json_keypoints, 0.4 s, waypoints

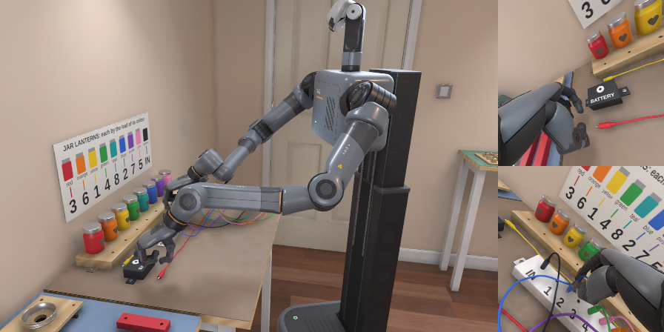R 656 -47 73, 14 0 -99, 97 -19 14, 0, tips 25 44 121, 25 62 123, 6 44 75, -13 40 66. L 699 280 60, 0 -1 -100, -100 -1 0, 8, tips 17 -29 108, 25 -63 109, 6 -44 75, -13 -40 67. Base. Camera 597 1140 617, -17 -93 -31, -98 17 1
{"right": {"points": [638.6, -47.0, 191.3, 646.2, -45.4, 71.1, 665.6, -49.2, 74.0], "thumb": [25.5, 44.3, 120.6], "index": [24.9, 62.2, 123.4], "middle": [5.6, 44.0, 74.6], "ring": [-13.1, 40.3, 66.3]}, "left": {"points": [699.0, 280.6, 179.7, 685.4, 279.8, 59.7, 713.4, 280.2, 59.8], "thumb": [16.8, -29.0, 107.8], "index": [25.4, -63.2, 108.8], "middle": [5.6, -43.7, 74.7], "ring": [-13.1, -40.0, 66.6]}, "base": [0.0, 0.0, 0.000]}

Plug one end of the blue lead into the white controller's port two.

{"right": {"points": [639.0, -48.2, 182.9, 644.9, -46.4, 62.7, 664.4, -50.2, 65.2], "thumb": [26.5, 54.8, 116.0], "index": [23.7, 53.2, 120.5], "middle": [5.6, 43.9, 74.6], "ring": [-13.1, 40.3, 66.4]}, "left": {"points": [699.4, 280.6, 179.3, 685.7, 279.8, 59.2, 713.8, 280.2, 59.3], "thumb": [16.8, -28.2, 107.4], "index": [25.8, -63.2, 108.7], "middle": [5.6, -44.2, 74.5], "ring": [-13.2, -40.0, 66.2]}, "base": [0.1, 0.0, 0.000]}
